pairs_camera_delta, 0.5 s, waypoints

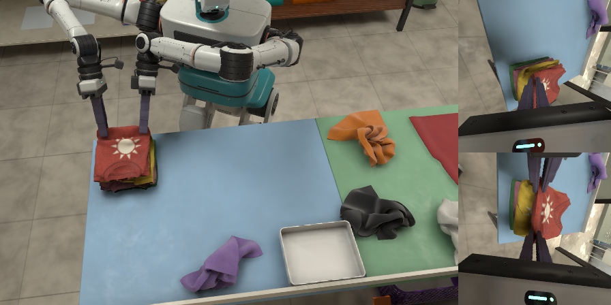R -383 -63 1306, 12 93 34, 7 33 -94, 8. L -265 -74 1317, -12 95 29, 23 32 -92, 7. Base. Camera 1115, -1 -60 -80

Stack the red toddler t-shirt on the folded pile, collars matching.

R: position x=+0 y=+1 z=+9 rotation rx=-1.6 ry=+0.1 rz=-0.1 grip=-3 | L: position x=-1 y=+2 z=+8 rotation rx=-0.9 ry=-0.1 rz=-0.5 grip=-3 | base forward=+0 left=+0 turn_left=+0.0
